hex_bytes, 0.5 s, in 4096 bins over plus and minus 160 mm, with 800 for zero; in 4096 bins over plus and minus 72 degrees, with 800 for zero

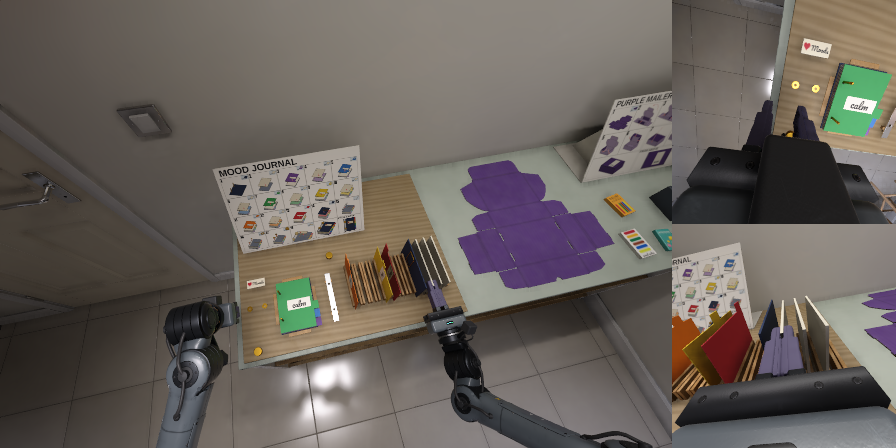R 273 782 216, -21 0 98, 98 0 21, 3. L -279 742 130, -5 97 25, 98 0 21, 30. Base. Head 0 62. Camera 1689, 0 88 47, 100 0 0

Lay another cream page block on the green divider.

AB87F87FB800800800FEC800800800800800800ADD800800800800800
